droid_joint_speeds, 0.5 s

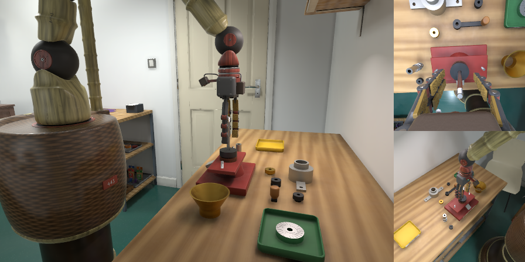R joints -22 12 36 94 0 38 17, 525 196 154, 0 0 -100, 7 -100 0, 69. Torso joints 263. Base. Camera 755 -520 346, -42 88 -23, 91 42 -3

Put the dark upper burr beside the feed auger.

[0.00, 0.10, 0.06, -0.03, 0.00, -0.14, 0.00, 0.48, 0.000, 0.000, 0.000, 0.000]
